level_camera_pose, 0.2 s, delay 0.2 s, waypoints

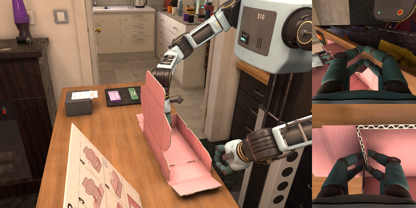R 27 552 878, 1 100 0, 31 0 -95, 0, tips 17 0 128, 19 14 128, -19 6 125, -19 -8 125. L 222 526 642, -20 75 63, 23 67 -71, 0, tips 18 7 130, 19 -6 131, -19 -7 130, -19 7 130. Base. Camera 570, 1 45 89, 100 -1 0
R507638470501600500531500405000t500500500i500500500m500500500r500500500 L556632410480575563523567429000t500500500i500500500m500500500r500500500 B500500500

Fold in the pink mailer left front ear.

R507640469501600501531500405000t501511494i500486495m500490495r500512495 L555632410480575564523567429000t500498499i500503499m500503499r500498499 B501500500
